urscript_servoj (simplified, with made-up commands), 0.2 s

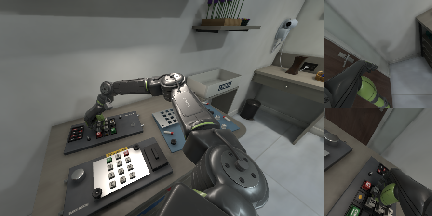R joints 100 45 -110 71 127 -51 -45, 591 -235 41, 0 0 -100, 53 85 0, 5, tips 15 33 124, 16 61 125, 7 45 63, -10 43 56, -22 42 51. L joints 16 87 22 110 87 -92 19, 386 445 226, 0 0 -100, -100 0 0, 96, tips 15 12 123, 21 -106 124, 4 -106 125, -13 -107 122, -28 -104 102. Torso joints 291. Base. Head -54 35. Camera 73 -70 477, 48 -66 -58, -81 -58 0
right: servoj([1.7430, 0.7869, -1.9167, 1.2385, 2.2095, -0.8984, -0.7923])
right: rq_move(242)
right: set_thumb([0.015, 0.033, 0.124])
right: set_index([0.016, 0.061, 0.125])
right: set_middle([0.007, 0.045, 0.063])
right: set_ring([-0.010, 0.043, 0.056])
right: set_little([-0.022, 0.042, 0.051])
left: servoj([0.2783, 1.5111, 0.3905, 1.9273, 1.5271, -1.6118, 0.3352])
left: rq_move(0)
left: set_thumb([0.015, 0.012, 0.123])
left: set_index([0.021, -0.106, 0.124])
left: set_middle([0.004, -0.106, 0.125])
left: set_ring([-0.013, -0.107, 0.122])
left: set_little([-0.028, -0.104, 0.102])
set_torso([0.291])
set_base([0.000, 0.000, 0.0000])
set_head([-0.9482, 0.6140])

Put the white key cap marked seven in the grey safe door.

right: servoj([1.7421, 0.7862, -1.9172, 1.2380, 2.2094, -0.8983, -0.7921])
right: rq_move(254)
right: set_thumb([0.017, 0.045, 0.121])
right: set_index([0.017, 0.050, 0.122])
right: set_ring([-0.011, 0.042, 0.056])
right: set_little([-0.021, 0.041, 0.051])
set_base([0.000, 0.000, -0.0001])
